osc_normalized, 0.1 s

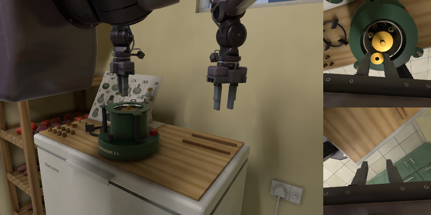R 459 -324 244, -1 1 -100, 74 -67 -1, 39. L 468 69 244, 0 0 -100, -46 -89 0, 26. Base. Camera -220 -451 407, 86 44 -25, 46 -89 2

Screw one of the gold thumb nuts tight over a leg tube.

[0.000, 0.000, 0.000, 0.000, 0.000, 0.000, 0.30, -0.061, -0.129, 0.019, 0.005, 0.001, 0.025, 0.74, 0.000, 0.000, 0.000]
